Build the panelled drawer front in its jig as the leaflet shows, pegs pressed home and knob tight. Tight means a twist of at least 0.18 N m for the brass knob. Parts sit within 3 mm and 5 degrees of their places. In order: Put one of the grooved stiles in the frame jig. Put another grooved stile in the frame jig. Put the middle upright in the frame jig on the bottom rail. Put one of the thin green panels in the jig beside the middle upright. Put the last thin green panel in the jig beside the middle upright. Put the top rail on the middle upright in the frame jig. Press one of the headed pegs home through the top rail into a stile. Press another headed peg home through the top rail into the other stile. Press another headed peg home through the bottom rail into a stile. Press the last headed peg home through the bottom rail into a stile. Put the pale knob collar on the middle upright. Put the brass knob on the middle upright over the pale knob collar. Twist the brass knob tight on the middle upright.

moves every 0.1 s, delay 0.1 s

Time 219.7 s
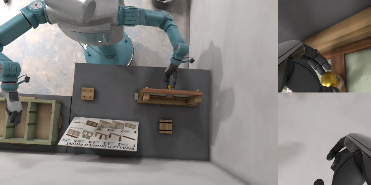C582 R360744251455551427561457433029t516517607i516577608m506544574e316762341 L546824302497500400567426498036t515479625i524428625m506428625e537835406

L499500500502500554500e485517484
L499500500502500554500
L499500500501500555500
L500500500501500555500
L500500500502500554500
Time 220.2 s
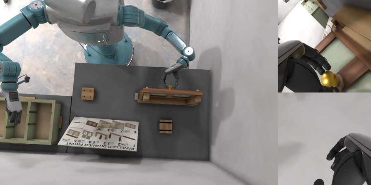C582 R360744251455551427561457433029t516517607i516577608m506544574e316762341 L545824302497500400598518497036t515479625i523428625m506428625e527844400

L499501500502501554500e468519494
L499500500502500554500
L499500499502500554500
L500500500501500554500
L500500500501500555500e456513505
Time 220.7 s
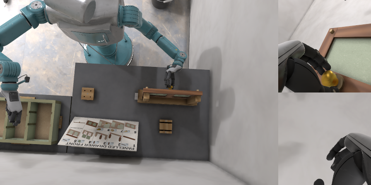C582 R360744251455551427561457433029t516517607i516577608m506544574e316762341 L545824302496500400538592499036t515479625i523428625m506428625e509853399

L499500500502500555500
L499499500502500554500
L500500501502500553500t500497499i500501500m500501500
L500500501502500545500t500493499i500505500m500505500
L500500500501499534500t500494500
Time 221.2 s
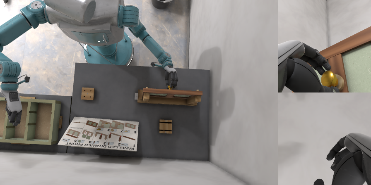C582 R360744251455551427561457433029t516517607i516577608m506544574e316762341 L545824302496500400444583502034t515478624i523429625m506428625e492855406

L500500500501499520500i500505500m500505500
Lt500502500i500505500m500505500
L500500500500500501500i501500500m500505500
Lt500495499i500501499m500501499
L500500500500500499500t501489498i499503499m500502498
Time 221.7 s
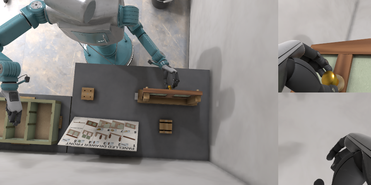C582 R360744251455551427561457433029t516517607i516577608m506544574e316762341 L545824302496500400425566503026t515476624i524434625m506435626e490855408

L500500500500500490500t501488498i499504499m500503498
L500500500499500479500t501491498
L500500499498500465500e510503486
L500500499498500453500t500492498
L500500499498500447500t500491498i500505499m500504499
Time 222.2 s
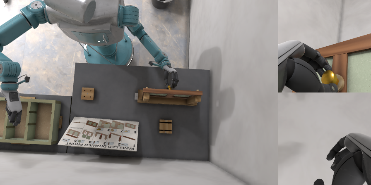C582 R360744251455551427561457433029t516517607i516577608m506544574e316763341 L545824302496499400455589501023t516472624i524434625m506434625e495856403

L500500500498500445500t500490498i499506499m500505499
L500500500498500445500t500488497i499507498m500506498e539492488
L500500499498500445500
L500500499498500445500
L500501500499500445500m500505498
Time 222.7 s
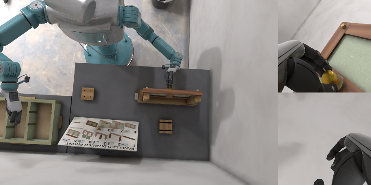C582 R360744251456551427561457433029t516517607i516577608m506544574e316762341 L545824302496499400559580497023t515472624i524434625m506434625e515851398

L500501500499500445500e535482501
L501500499498500445500
L501500499498500446500
L500501499498500446500
L500501499498500445500
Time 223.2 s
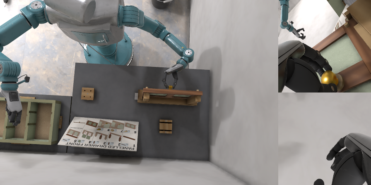C582 R360744251456551427561457433029t516517607i516577608m506544574e316762341 L545824302496499400600503496023t514472624i524434625m506434625e531841401

L501501499498500445500e516484512
L501500500499499446500
L501500500498499446500
L500501499498500446500
L500501499498500446500t502490498i500505499m500504499
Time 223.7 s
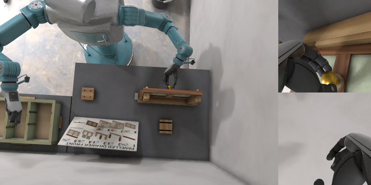C582 R360744251455551427561457433029t516517607i516577608m506544574e316762341 L546824302496499400556417498023t514472624i524434625m506434625e538833408

L500500500498499454500t501495499i500502500m500502500
L500500500499499466500t499500500i500499500m500499500
L500500499499500481500t499501500i500499500m500498500
L500500499500500493500t499501500i500498500m500498500
Lt499502500i500498500m500497500
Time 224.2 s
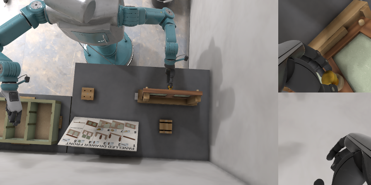C582 R360744251455551427561457433029t516517607i516577608m506544574e316762341 L545824302496500400496400500027t514475624i524433625m506433625e539831412

L500500500t500504500i500496500m500496500
Li500498500
L500500500500500508500i500498500
L500500500501500519500i500498500m500499500
L501501501501500534500m500499500
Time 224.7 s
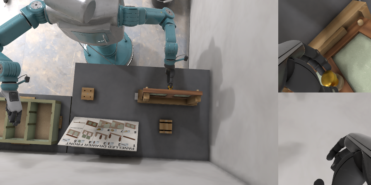C582 R360744251455551427561457433029t516517607i516577608m506544574e316762341 L545824302496500400504400500034t514478624i524429625m506429625e539831411

L501501501502500546500
L500500500502500553500t501500500
L500500499502500555500e492514483
L500500500502500555500
L499500500502501554500
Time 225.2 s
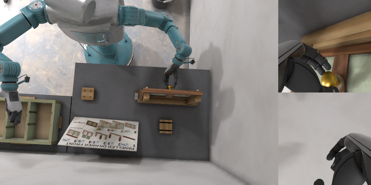C582 R360744251455551427561457433029t516517607i516577608m506544574e316763341 L546824302497500400580440497035t515478624i524428625m506428625e536837404

L499500500502501554500
L500500500502500555500e479519487
L500500500502500555500
L499500500502500554500
L499500500502500554500
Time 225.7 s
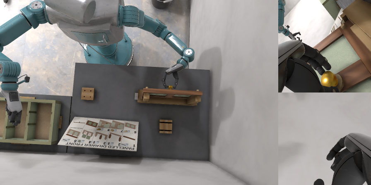C582 R360744250455551427561457433029t516517607i516577608m506544574e316763341 L545824302496500400590544496035t515478624i524428625m506428625e525846399

L499500500502500554500
L499500500502500554500e460518499
L500500500502500554500
L500500500502500554500
L499500500502500555500
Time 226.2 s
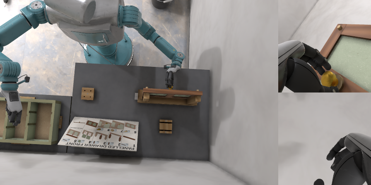C582 R360744251455551427561457433029t516517607i516577608m506544574e316762341 L545824302495501400511599500035t515478624i524428625m506428625e505854400

L499500500502499555500
L500500500502499554500t500499500i500501500m500501500
L500500500502500546500t500495500i500504500m500504500
L500500501501500535500
L500500501501499521500t500495500i500504500m500504500
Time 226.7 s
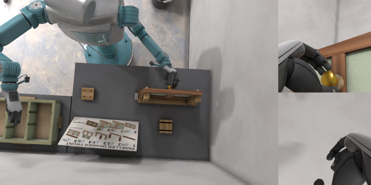C582 R360744251455551427561457433029t516517607i516577608m506544574e316762341 L545824302495500400435576503030t515476624i524430625m506430625e492855407

Lt500496500i500504500m500504500
L500500500500500501500t500501500i500504500m500505500
Lt500499500i499500500m500501500
Lt501493498i499501499m500502499
L500500499500500492500t501487497i499503499m500503498
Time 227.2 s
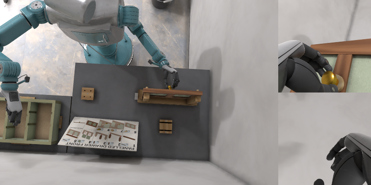C582 R360744251455551427561457433029t516517607i516577608m506544574e316762341 L545824302495500400426567503026t515474625i524433625m506433626e491855408

L500500499499500481500t501486497i499506499m500505498e501502491
L500500499498500468500m500506498
L500500499498500458500t500488497
L500500499498500452500
L500500499498500450500
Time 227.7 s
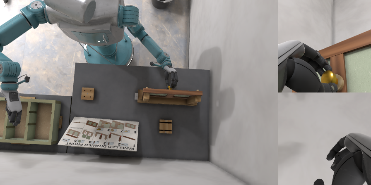C582 R360744251455551427561457433029t516517607i516577608m506544574e316762341 L545824302496500400476597501023t516472624i523434625m506433625e497856401

L500500499498500450500
L500500499498500450500
L500500499498500451500e536489492
L501500499498500451500
L501500499498500450500
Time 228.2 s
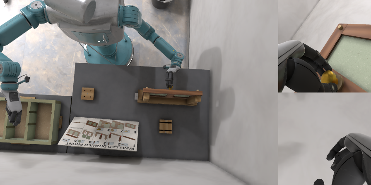C582 R360744251456551427561457433029t516517607i516577608m506544574e316762341 L545824302496499400554584497023t516471624i523434625m506433625e516851397

L500500499498500450500
L500500499499500451500e528484503
L500500499499500451500
L500500500498500451500
L500500500498500451500t500489497
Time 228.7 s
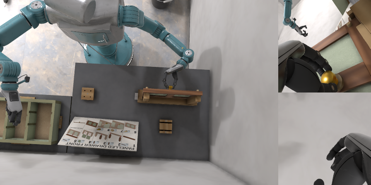C582 R360744251455551427561457433029t516517607i516577608m506544574e316762341 L545824302496500400599510496023t515471624i523434625m506433625e530842400

L500500499499500458500t500495499i500502499m500502499
L500500499499500467500t501500500i500499500m500499500
L500500499499500479500t500501500
Lt500501500i500498500m500498500
Lt500502500i500497500m500498500
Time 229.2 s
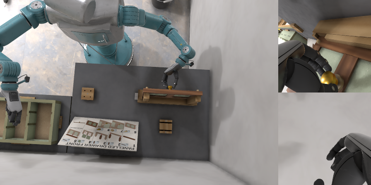C582 R360744251455551427561457433029t516517607i516577608m506544574e316762341 L546824301496500400587451496026t516474625i523433625m506431625e536837403

Lt500503500i500496500m500496500
Lt500505500i500496500
L500500500500500507500
L500500501501500518500e493507494
L500501501502500531500
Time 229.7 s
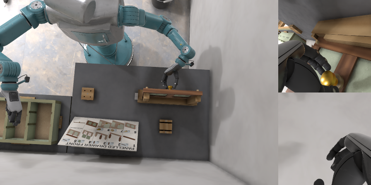C582 R360744251455551427561457433029t516517607i516577608m506544574e316762341 L545824302496500400592462496036t515479625i523428625m506428625e534838402

L500500500502500541500
L500500500502500547500
L500500500502500549500
L499500500502500549500e474518492
L499500500501500549500
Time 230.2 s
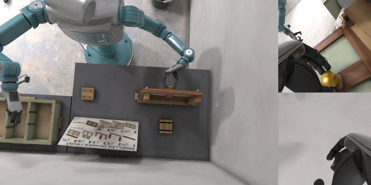C582 R360744251455551427561457433029t516517607i516577608m506544574e316762341 L545824302496501400594535496036t516479625i523428625m506428625e525846398

L499500500501500549500
L500500500502500548500
L500500500502500548500
L500500500502500548500e462513504
L499500500502500549500
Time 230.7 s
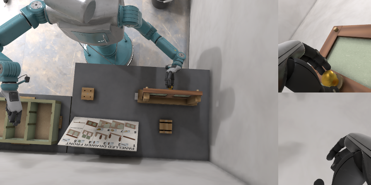C582 R360744251455551427561457433029t516517607i516577608m506544574e316762341 L545824302495500400523597499036t516479625i523428625m506428625e508854399

L499500500502500549500
L500500501502500549500
L500500500502500548500t500498500
L500500500502499543500t500493500i500505500m500505500
L500500500502499535500
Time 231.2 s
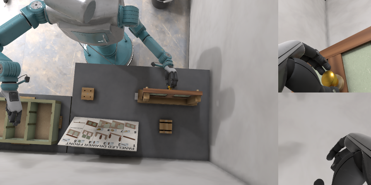C582 R360744251455551427561457433029t516517607i516577608m506544574e316762341 L545824302495500400440580503033t516477625i523429625m506429625e493855406

L500500500501500522500t500495500i500505500m500505500
L500500500500500509500t499500500i500505500m500505500
Lt500501500i500505500m500505500
Lt501492498i500503499m500503499
Lt502478493i499507497m500507496
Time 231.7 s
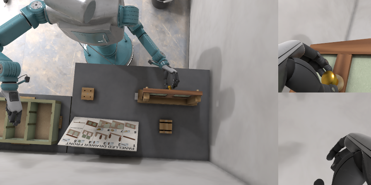C582 R360744251455551427561457433029t516517607i516577608m506544574e316762341 L545824302495500400426567503025t515474625i524435626m506434626e491855408

L500501500500500496500t504467487i498513495m499512494
L500500500500500491500t504467487i498515495m499514494
L501499500499500484500m499515494
L500499500499500477500e502502488
L500500500498500467500t503469487
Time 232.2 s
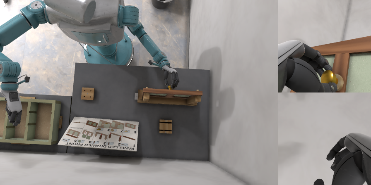C582 R360744251455551427561457433029t516517607i516577608m506544574e316762341 L545824302495500400442581503021t516471624i524435625m506435625e492856405

L500500500498500457500
L500500500497500450500
L500500500497500447500
L500500500497500447500
L500500500498500447500
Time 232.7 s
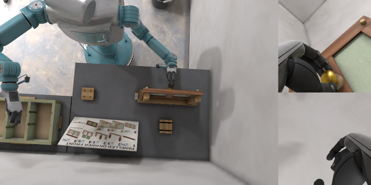C582 R360744250455551427561457433029t516517607i516577608m506544574e316762341 L545824302496499400517599498021t516471624i524435625m506434625e507854397

L500499499498500448500
L500500500498500448500e536485497
L500500500498500448500
L500500500498500447500
L500500499498500447500
